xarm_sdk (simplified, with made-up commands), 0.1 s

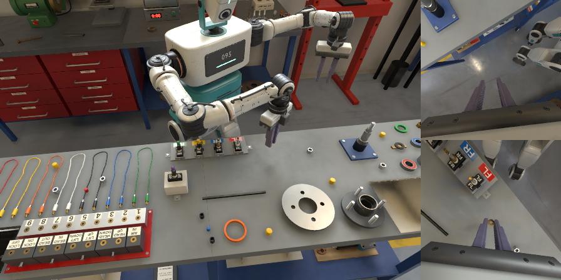R 444 -17 73, 1 0 -100, -14 99 0, 18. L 360 400 142, 0 0 -100, -79 -61 0, 34. Base. Camera 839 -594 797, -55 40 -73, 61 79 -3
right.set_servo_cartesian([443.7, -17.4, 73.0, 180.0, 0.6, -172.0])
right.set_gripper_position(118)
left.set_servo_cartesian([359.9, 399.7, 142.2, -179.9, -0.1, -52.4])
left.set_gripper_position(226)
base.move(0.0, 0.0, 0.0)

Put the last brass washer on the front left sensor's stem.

right.set_servo_cartesian([407.3, -48.0, 86.5, 180.1, -0.1, -172.0])
right.set_gripper_position(0)
left.set_servo_cartesian([359.8, 399.7, 142.1, -179.8, 0.0, -52.4])
